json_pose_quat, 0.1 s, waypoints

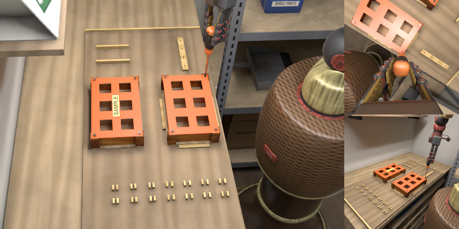R 253 -317 244, 5 2 -100, 20 -98 -1, 31. Base. Camera 978 623 1208, -35 -55 -75, -87 48 5
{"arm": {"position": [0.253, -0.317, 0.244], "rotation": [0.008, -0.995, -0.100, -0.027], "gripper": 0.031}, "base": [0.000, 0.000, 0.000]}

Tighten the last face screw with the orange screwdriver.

{"arm": {"position": [0.254, -0.309, 0.240], "rotation": [-0.002, -0.940, 0.339, -0.029], "gripper": 0.015}, "base": [0.001, 0.000, 0.000]}
